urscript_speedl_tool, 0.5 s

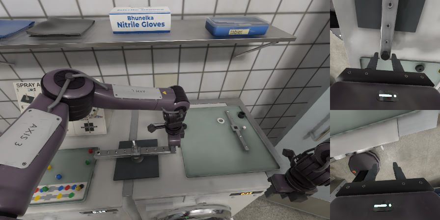R 403 597 182, 0 100 0, 100 0 -7, 46. L 34 588 380, 0 100 -1, -7 1 100, 38. Base. Camera 677, 0 69 73, 100 0 0

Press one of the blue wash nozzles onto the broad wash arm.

speedl(in_tool([0.000, 0.000, 0.000, 0.00, 0.00, 0.00]), a=5) # right
rq_move(149) # right
speedl(in_tool([0.135, -0.068, -0.051, 0.00, 0.00, 0.00]), a=5) # left
rq_move(179) # left
set_base([0.000, 0.000, 0.000])
